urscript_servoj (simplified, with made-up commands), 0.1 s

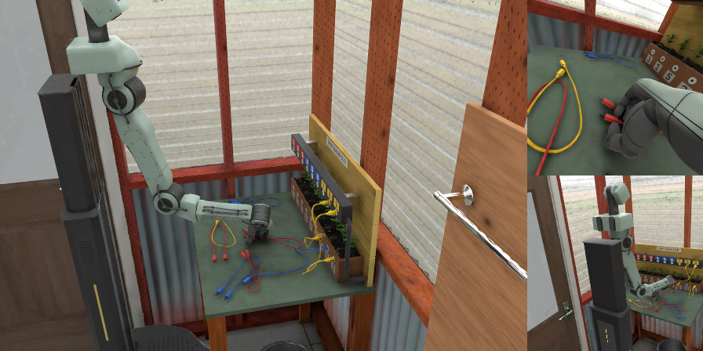R joints 20 10 78 41 -96 -68, 490 1 0, -29 19 -94, 56 83 0, 8, tips 22 37 128, 24 75 131, 8 52 89, -14 48 80. Torso joints 785. Base. Camera 235 -1622 1121, 17 88 -45, 98 -20 -2
servoj([0.3509, 0.1793, 1.3633, 0.7093, -1.6742, -1.1857])
rq_move(238)
set_thumb([0.022, 0.037, 0.128])
set_index([0.024, 0.075, 0.131])
set_middle([0.008, 0.052, 0.089])
set_ring([-0.014, 0.048, 0.080])
set_torso([0.785])
set_base([0.000, 0.000, 0.0000])

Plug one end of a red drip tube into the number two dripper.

servoj([0.3487, 0.1792, 1.3685, 0.7098, -1.6769, -1.1808])
rq_move(249)
set_thumb([0.022, 0.040, 0.128])
set_index([0.025, 0.070, 0.131])
set_ring([-0.014, 0.049, 0.080])
set_base([0.000, 0.000, 0.0003])
